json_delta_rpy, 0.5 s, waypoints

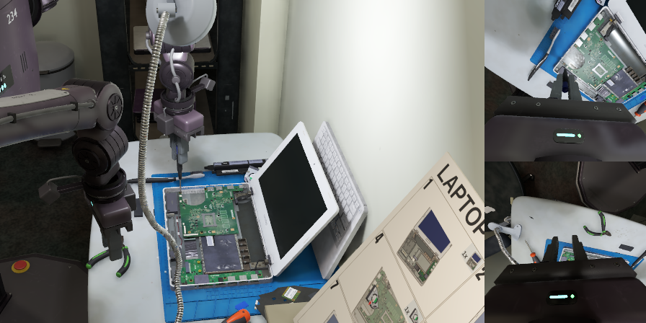R 365 -161 150, 0 0 -100, -64 77 0, 26. L 388 169 117, 1 -1 -100, 82 -57 1, 11. Base. Camera 718 -893 916, -14 79 -59, 98 21 4

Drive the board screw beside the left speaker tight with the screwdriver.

{"right": {"position": {"x": 0.6, "y": 0.0, "z": 0.1}}, "left": {"position": {"x": -1.1, "y": 1.4, "z": 2.9}, "rotation": {"roll": 0.5, "pitch": 0.3, "yaw": -0.7}, "grip": 0.00}, "base": {"forward": 0.1, "left": 0.1, "turn_left": 0.0}}
